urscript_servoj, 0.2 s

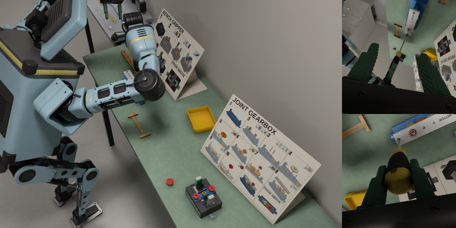R joints 144 45 -85 109 -67 104 -86, 445 -199 246, 0 1 -100, 44 90 1, 32. L joints 133 27 -83 58 -38 103 121, 553 119 289, -41 -62 -67, 91 -34 -24, 58. Torso joints 354. Base. Camera -233 -1180 1184, 45 50 -74, 74 -67 0
servoj([2.5062, 0.7809, -1.4790, 1.9022, -1.1661, 1.8096, -1.4952]) # right
rq_move(180) # right
servoj([2.3298, 0.4737, -1.4408, 1.0124, -0.6617, 1.7910, 2.1068]) # left
rq_move(120) # left
set_torso([0.354])
set_base([0.000, 0.000, 0.0000])

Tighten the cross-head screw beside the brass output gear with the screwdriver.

servoj([2.5541, 0.7862, -1.5423, 1.9126, -1.1522, 1.7690, -1.1048]) # right
rq_move(254) # right
servoj([2.3333, 0.4720, -1.4399, 1.0089, -0.6610, 1.7938, 2.1079]) # left
set_torso([0.352])
set_base([0.000, 0.000, -0.0003])
